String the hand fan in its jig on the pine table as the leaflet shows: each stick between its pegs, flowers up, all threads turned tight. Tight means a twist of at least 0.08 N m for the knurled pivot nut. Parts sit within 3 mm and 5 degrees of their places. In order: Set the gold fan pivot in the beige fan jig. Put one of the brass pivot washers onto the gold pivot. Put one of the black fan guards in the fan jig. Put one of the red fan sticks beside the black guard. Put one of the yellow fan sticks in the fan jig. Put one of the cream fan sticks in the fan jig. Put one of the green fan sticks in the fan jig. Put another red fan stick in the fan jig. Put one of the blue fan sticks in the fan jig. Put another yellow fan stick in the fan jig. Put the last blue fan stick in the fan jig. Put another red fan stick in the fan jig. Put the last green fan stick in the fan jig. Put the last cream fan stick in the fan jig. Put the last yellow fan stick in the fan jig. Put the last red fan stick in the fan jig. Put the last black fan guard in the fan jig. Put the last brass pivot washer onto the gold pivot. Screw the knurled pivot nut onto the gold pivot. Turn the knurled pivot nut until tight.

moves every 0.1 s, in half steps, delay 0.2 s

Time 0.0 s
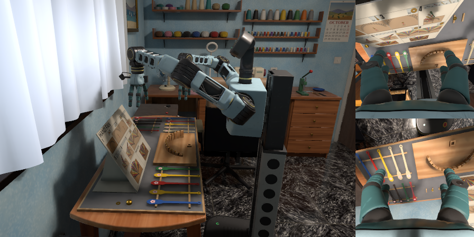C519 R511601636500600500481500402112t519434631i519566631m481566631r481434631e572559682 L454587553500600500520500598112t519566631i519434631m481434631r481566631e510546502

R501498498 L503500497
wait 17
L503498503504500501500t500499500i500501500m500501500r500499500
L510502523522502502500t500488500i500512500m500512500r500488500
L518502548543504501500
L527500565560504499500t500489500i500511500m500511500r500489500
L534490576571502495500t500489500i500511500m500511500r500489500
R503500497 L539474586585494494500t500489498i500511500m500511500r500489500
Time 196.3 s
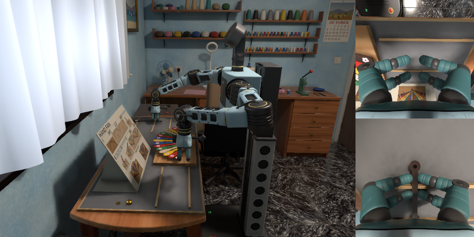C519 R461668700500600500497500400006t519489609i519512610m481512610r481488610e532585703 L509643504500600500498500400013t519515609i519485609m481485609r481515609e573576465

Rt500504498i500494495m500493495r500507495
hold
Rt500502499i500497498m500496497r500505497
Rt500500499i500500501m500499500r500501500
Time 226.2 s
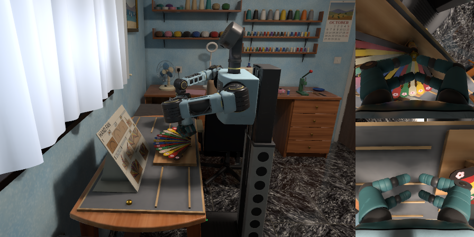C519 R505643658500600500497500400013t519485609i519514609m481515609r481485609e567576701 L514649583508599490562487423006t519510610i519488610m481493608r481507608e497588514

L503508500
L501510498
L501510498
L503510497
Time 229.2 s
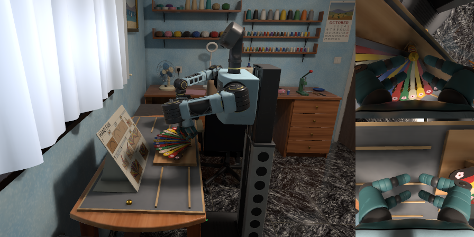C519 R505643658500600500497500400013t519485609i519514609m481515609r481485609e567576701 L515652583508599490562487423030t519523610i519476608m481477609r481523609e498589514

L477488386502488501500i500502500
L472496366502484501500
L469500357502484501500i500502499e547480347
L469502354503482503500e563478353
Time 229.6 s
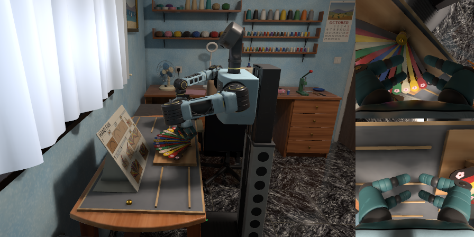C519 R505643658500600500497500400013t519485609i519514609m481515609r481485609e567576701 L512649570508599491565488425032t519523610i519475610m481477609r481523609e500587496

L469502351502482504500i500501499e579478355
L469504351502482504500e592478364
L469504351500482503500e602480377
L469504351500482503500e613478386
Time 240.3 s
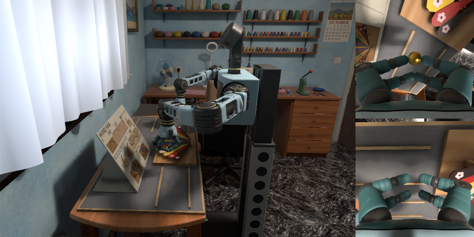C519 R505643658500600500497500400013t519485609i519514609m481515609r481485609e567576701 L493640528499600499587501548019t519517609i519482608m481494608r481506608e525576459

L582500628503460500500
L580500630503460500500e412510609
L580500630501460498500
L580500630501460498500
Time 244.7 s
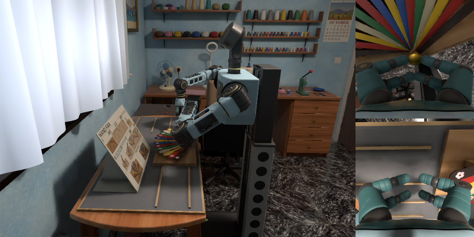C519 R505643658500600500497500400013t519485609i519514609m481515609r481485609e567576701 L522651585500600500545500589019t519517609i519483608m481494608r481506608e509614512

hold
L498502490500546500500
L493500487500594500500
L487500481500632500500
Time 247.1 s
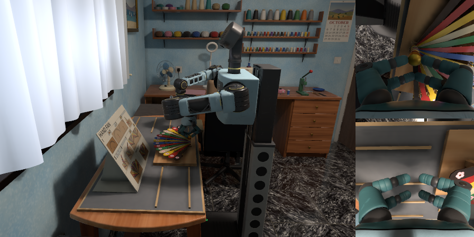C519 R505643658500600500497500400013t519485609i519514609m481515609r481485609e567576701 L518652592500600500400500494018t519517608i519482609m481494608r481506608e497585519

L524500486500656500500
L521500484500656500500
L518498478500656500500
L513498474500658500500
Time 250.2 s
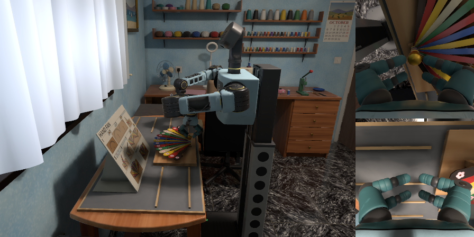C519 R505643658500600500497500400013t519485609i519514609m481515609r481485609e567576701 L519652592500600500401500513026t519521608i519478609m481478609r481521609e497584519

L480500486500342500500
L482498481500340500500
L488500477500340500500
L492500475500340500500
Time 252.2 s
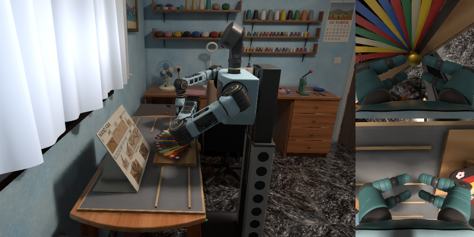C519 R505643658500600500497500400013t519485609i519514609m481515609r481485609e567576701 L522652584500600500554500584026t519521608i519478609m481478609r481521609e508613511

L504502501500460500500e562570519
hold
hold
hold
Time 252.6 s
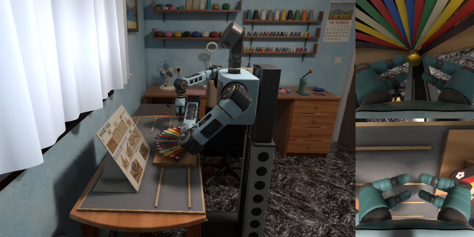C519 R505643658500600500497500400013t519485609i519514609m481515609r481485609e567576701 L523652586501600501528499596026t519521608i519478609m481478609r481521609e517624514

hold
hold
Lt500496500i500505500m500505500r500495500
L501500498
Lt500496500i500505500
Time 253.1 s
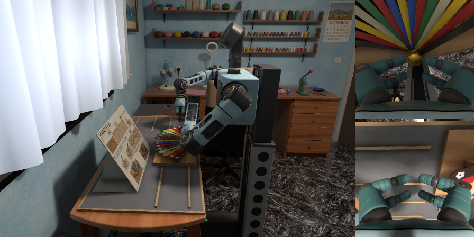C519 R505643658500600500497500400013t519485609i519514609m481515609r481485609e567576701 L523652586500600500527500596026t519521608i519478609m481478609r481521609e518625514

Lt500500501m500505500r500495500
Li500500499m500505500r500495500
Lt500501500r500495500
Lm500505500r500495500
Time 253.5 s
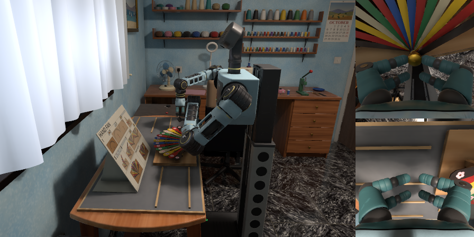C519 R505643658500600500497500400013t519485609i519514609m481515609r481485609e567576701 L523652586500600500527500596020t519518609i519482609m481485609r481515609e518625514

Lm500505500r500495500
Lr500495500
Lm500505500r500495500
Lm500505500r500495500
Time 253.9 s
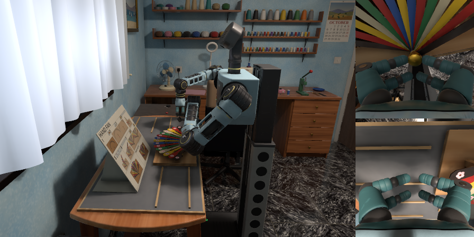C519 R505643658500600500497500400013t519485609i519514609m481515609r481485609e567576701 L523652586500600500527500596021t519519609i519482609m481490609r481510609e518625514

hold
Lt500498499i500502499m500501499r500499499
Lt500496498i500505498m500503497r500497497
L501498498500502500500t500495497i500507496m500504495r500495495
L501498498500510500500
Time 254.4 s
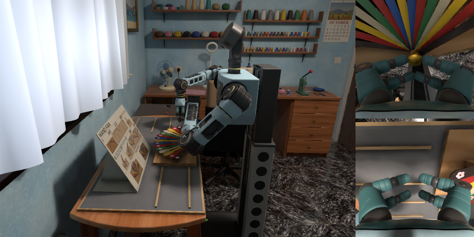C519 R505643658500600500497500400013t519485609i519514609m481515609r481485609e567576701 L523652586500600500527500596020t519518609i519482609m481493609r481506609e518625514

L499498494499528502500t500496498i500506497m500505496r500495496
L498500490499568502500m500505497e465464482
L493498484499610502500e427412469
L487498481500640500500e412384462
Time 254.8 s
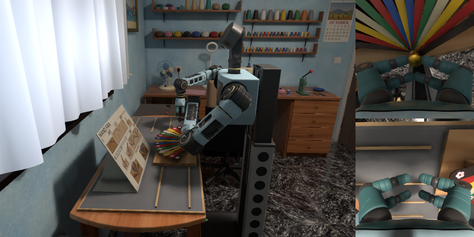C519 R505643658500600500497500400013t519485609i519514609m481515609r481485609e567576701 L523652586500600500532500595017t519517608i519484608m481494607r481506608e518625514

L482498481498652499500e426390468
L479498485500656497500e449414477
L478498490500658497500
L475498495500658497500
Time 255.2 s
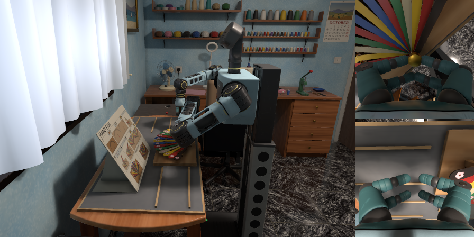C519 R505643658500600500497500400013t519485609i519514609m481515609r481485609e567576701 L520652583499600500588501547017t519516608i519484608m481494608r481506608e505607509

L476498501500658500500
L478498508500660500500
L480498512500660500500
L483498517500660500500
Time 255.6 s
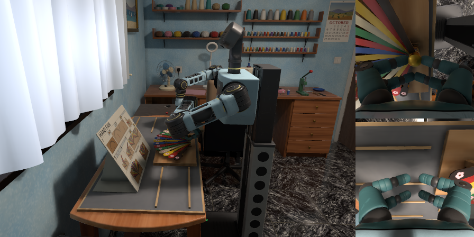C519 R505643658500600500497500400013t519485609i519514609m481515609r481485609e567576701 L517652583500600500597500474017t519516608i519484608m481494608r481506608e502601508

L488498521500658500500e485460521
L492498522500658500500e487462526
L500498523500660500500e489464530
L504498524500660500500e490466528
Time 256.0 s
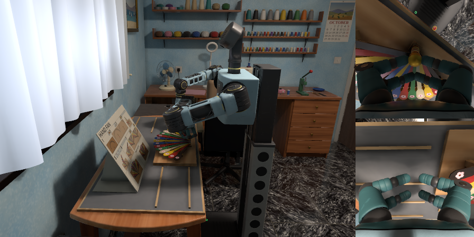C519 R505643658500600500497500400013t519485609i519514609m481515609r481485609e567576701 L514652585500600500543500410017t519516608i519484608m481494608r481506608e500596510

L510498523500660500500
L515498520500658500500
L520498516500658500500
L524498512500660500500
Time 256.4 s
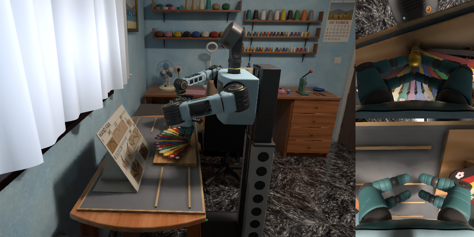C519 R505643658500600500497500400013t519485609i519514609m481515609r481485609e567576701 L514652589500600500459500409017t519516608i519484608m481494608r481506608e498590515

L525498507500660500500
L527498501500660500500
L525498497500658500500
L526500493500658500500
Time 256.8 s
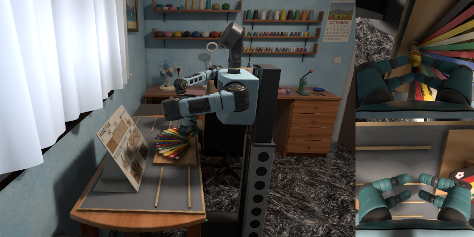C519 R505643658500600500497500400013t519485609i519514609m481515609r481485609e567576701 L517652592500600500404500472017t519516608i519484608m481494608r481506608e497587518

L524500486500660500500e498474506
L521498481499660502500t500497499i500506496e495470496
L518498478500660500500e497472495
L512498476500658500500e496474486
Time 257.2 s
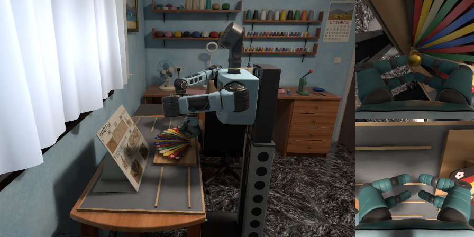C519 R505643658500600500497500400013t519485609i519514609m481515609r481485609e567576701 L521652591500600500416500555017t519516608i519484608m481494608r481506608e497584520

L507498475500648500500e497476485
L504498480500606500500
L502500488500560500500
hold
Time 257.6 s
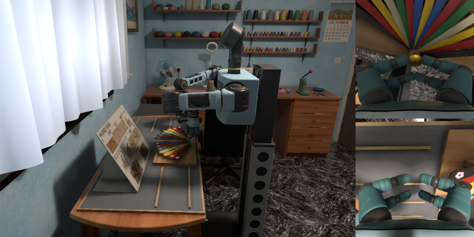C519 R505643658500600500497500400013t519485609i519514609m481515609r481485609e567576701 L523652588500600500487500599017t519517609i519484608m481494608r481506608e496579518

hold
hold
hold
Lt500498499i500505497m500503498r500497498
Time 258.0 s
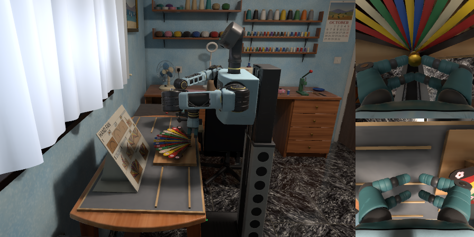C519 R505643658500600500497500400013t519485609i519514609m481515609r481485609e567576701 L523652586500600500513500599017t519516608i519484608m481494608r481506608e496578517

Lt500499499i500501499m500501499r500499499
Lt500501500i500499500m500499500r500501500
Lt500504500i500497500m500497500r500503500
Lt500506500i500495500m500493500r500507500
Lt500508500i500493500m500487500r500514500
Lt500504501m500488501r500513501
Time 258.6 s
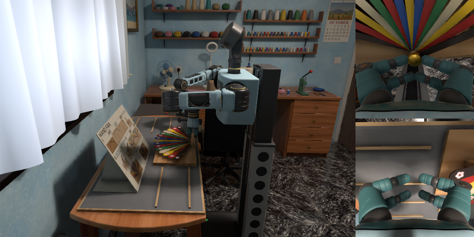C519 R505643658500600500497500400013t519485609i519514609m481515609r481485609e567576701 L523652587500600500513500599022t519519609i519481609m481492608r481508608e496578517

Lt500499501i500500501m500491501
L503498500500490500500i500502500
L502498507500448500500
L501498514500402500500
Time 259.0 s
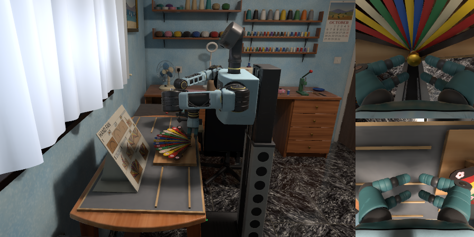C519 R505643658500600500497500400013t519485609i519514609m481515609r481485609e567576701 L523652587500600500513500599032t519524609i519476609m481481609r481520609e496578517

L496498520500366500500
L491498521500348500500
L488500518500344500500
L485500516500342500500
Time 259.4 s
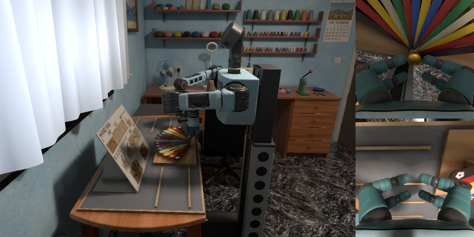C519 R505643658500600500497500400013t519485609i519514609m481515609r481485609e567576701 L523652588500600500473500596027t519521609i519478609m481479609r481521609e496580518

L481500510500342500500e503518505
L478500505499340502500
L476498501500340503500
L475498495500340503500
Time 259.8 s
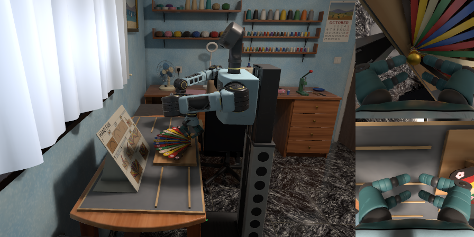C519 R505643658500600500497500400013t519485609i519514609m481515609r481485609e567576701 L520652591500600500410500543027t519521609i519478609m481479609r481521609e497584520

L479498491502342501500
L481500485500342500500
L482500481500340500500e503520474
L488500477500340500500
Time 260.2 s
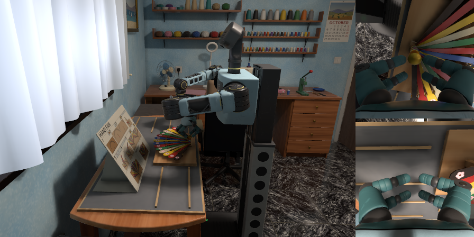C519 R505643658500600500497500400013t519485609i519514609m481515609r481485609e567576701 L516652591500600500409500459027t519521609i519478609m481479609r481521609e497587518

L492498475502340501500
L499498473502342501500
L501500473502342501500
L509500474500342500500
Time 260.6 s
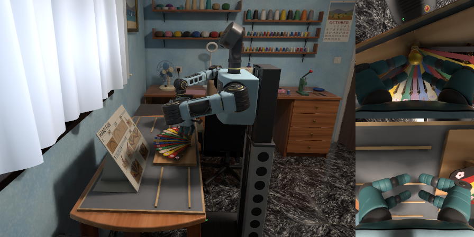C519 R505643658500600500497500400013t519485609i519514609m481515609r481485609e567576701 L514652588500600500473500404027t519521609i519478609m481479609r481521609e498591514

L513500474500340500500e512532479
L519498480500340500500e513532484
L522500482500340500500e514536489
L526500487500342500500e516540493
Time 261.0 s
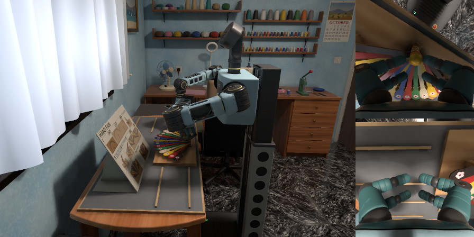C519 R505643658500600500497500400013t519485609i519514609m481515609r481485609e567576701 L514652585500600500555500417027t519521609i519478609m481479609r481521609e500596509

L526500493500342500500
L527498499500342500500
L527498504502340501500
L524500509502344501500
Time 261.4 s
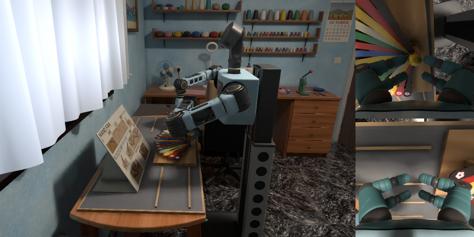C519 R505643658500600500497500400013t519485609i519514609m481515609r481485609e567576701 L518652582500600500599500488027t519521609i519478609m481479609r481521609e502602508

L520500511500362500500e523542519
L515500510500384500500
L513498513500400500500e531548522
L508500512502410501500e573594531
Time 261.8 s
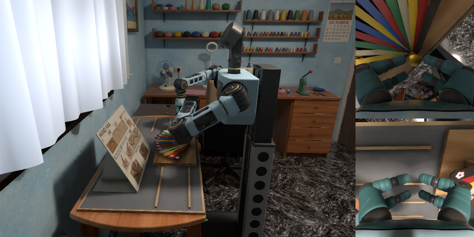C519 R505643658500600500497500400013t519485609i519514609m481515609r481485609e567576701 L521652584500600500575500566027t519521609i519478609m481479609r481521609e506610510

L507502508500434500500e578594527
Le562568519
L503502497499484502500
hold
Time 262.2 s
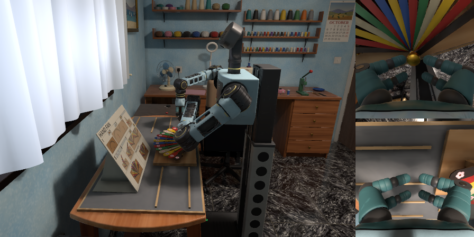C519 R505643658500600500497500400013t519485609i519514609m481515609r481485609e567576701 L523651586501600501534499594027t519521609i519478609m481479609r481521609e514621514

hold
hold
hold
Lt500495499i500505500m500505500r500495500
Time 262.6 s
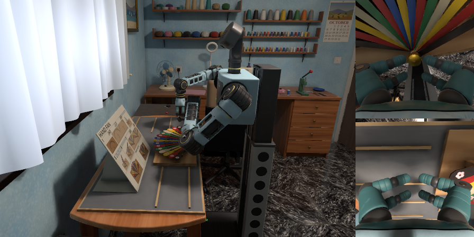C519 R505643658500600500497500400013t519485609i519514609m481515609r481485609e567576701 L523652586500600500527500596027t519521609i519478609m481479609r481521609e518625515

hold
Lt500495500m500505500r500495500
Lt500499500i500499500m500505500r500495500
Lt500501500i500499500m500505500r500495500
Lm500505500r500495500
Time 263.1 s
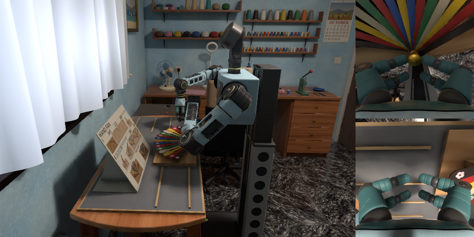C519 R505643658500600500497500400013t519485609i519514609m481515609r481485609e567576701 L523652586500600500527500596020t519517609i519481609m481483609r481517609e518625515

Lm500505500r500495500
Lm500505500r500495500
Lm500505500r500495500
Lm500505500r500495500
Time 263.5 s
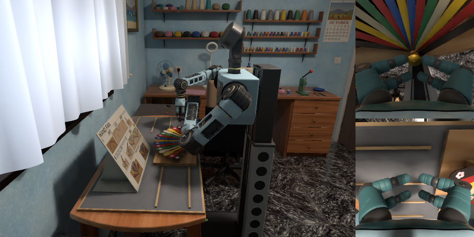C519 R505643658500600500497500400013t519485609i519514609m481515609r481485609e567576701 L523652586500600500527500596022t519518609i519480609m481488609r481512609e518625515

Lm500505500r500495500
Lt500498499i500503499m500501499r500499499
Lt500496498i500506497m500503497r500497497
Lt500494497i500508496m500505495r500495495
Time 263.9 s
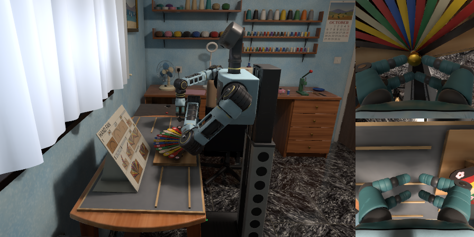C519 R505643658500600500497500400013t519485609i519514609m481515609r481485609e567576701 L523652586500600500527500596022t519518609i519480609m481493610r481507610e518625515

L501500498500502500500
L501498498500510500500
L499498494500528500500i500507496m500505497r500495497
L499498489500568500500e465464482
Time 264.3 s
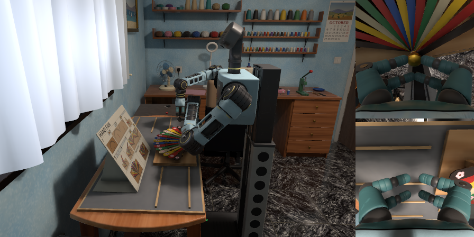C519 R505643658500600500497500400013t519485609i519514609m481515609r481485609e567576701 L523652586500600500527500596018t519516608i519482609m481494608r481506608e518625515

L493500484502610501500e431420467
L488498480500640500500e414386464
L482498481500652500500e426390468
L480498484498656499500e446410474
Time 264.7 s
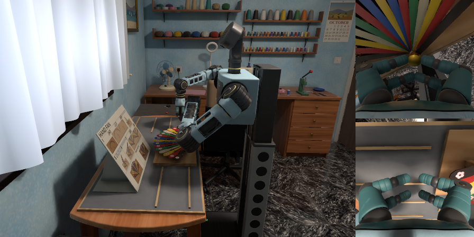C519 R505643658500600500497500400013t519485609i519514609m481515609r481485609e567576701 L522652584499600500569500572017t519516608i519483609m481494608r481506608e510616511

L478498490498658499500
L475498495498660499500
L475498503501660498500
L478498508501658498500
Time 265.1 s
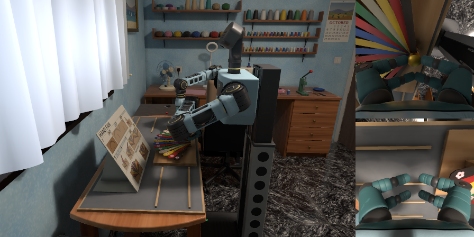C519 R505643658500600500497500400013t519485609i519514609m481515609r481485609e567576701 L519652582499600500600501506017t519516608i519483609m481494608r481506608e504605508

L480498512501658498500
L483498517500658500500
L488498521500660500500e484458523
L492498522500660500500
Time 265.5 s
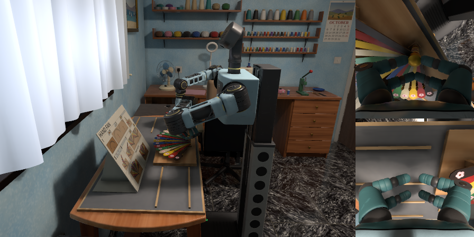C519 R505643658500600500497500400013t519485609i519514609m481515609r481485609e567576701 L515652584500600500570500428017t519516608i519483609m481494608r481506608e501598508

L500498523500660500500
L505498522500660500500
L510498523502660501500
L515498520500658500500
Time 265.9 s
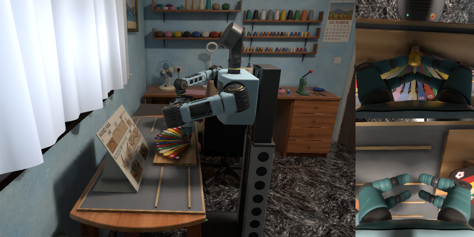C519 R505643658500600500497500400013t519485609i519514609m481515609r481485609e567576701 L514652588500600500479500402017t519516608i519483609m481494608r481506608e498591514

L517498517500658500500
L523498513500658500500e495472525
L525498507500660500500
L527498501500660500500
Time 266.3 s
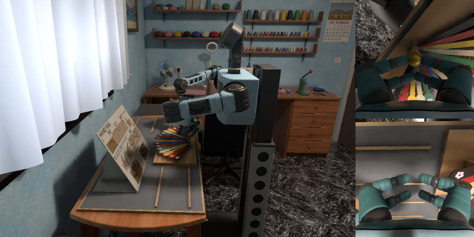C519 R505643658500600500497500400013t519485609i519514609m481515609r481485609e567576701 L516652591500600500418500443017t519516608i519483609m481494608r481506608e498589517

L527498496500660500500
L528498491500660500500
L524498486500658500500
L522498482500658500500
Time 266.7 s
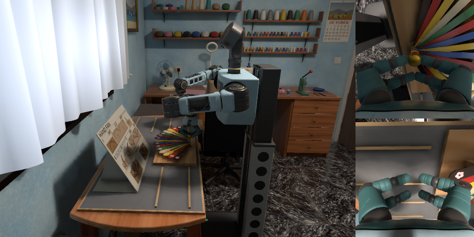C519 R505643658500600500497500400013t519485609i519514609m481515609r481485609e567576701 L519652592500600500403500526017t519516608i519483609m481494608r481506608e497585519

L518498478500658500500e496472492
L513498474500660500500e496470486
L507498475500648500500e497472487
L504498480500608500500
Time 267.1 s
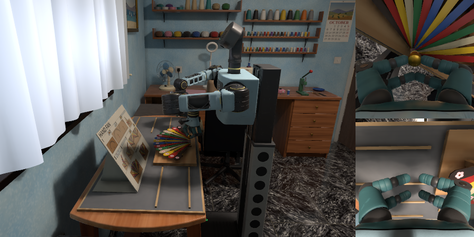C519 R505643658500600500497500400013t519485609i519514609m481515609r481485609e567576701 L523652589500600500457500590017t519516608i519483609m481494608r481506608e497582519

L502498488
hold
hold
hold
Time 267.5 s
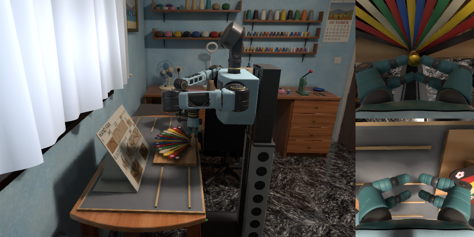C519 R505643658500600500497500400013t519485609i519514609m481515609r481485609e567576701 L523652586500600500512500599017t519516608i519483609m481494608r481506608e496578517

hold
Lt500497499i500505498m500503498r500497498
Lt500499499i500501499m500501499r500499499
Lt500501500i500499500m500499500r500501500
Lt500504500i500496500m500497500r500503500
Lt500506500i500495500m500493500r500507500
Lt500508500i500493500m500486500r500514500
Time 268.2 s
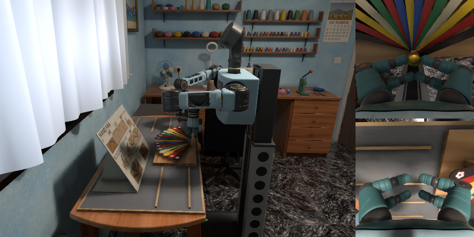C519 R505643658500600500497500400013t519485609i519514609m481515609r481485609e567576701 L523652586500600500513500599020t519517609i519481609m481493608r481507608e496578517

L501500498t500504500i500496500
Lt500499500i500501500
L502500501500490500500
L502500507500450500500
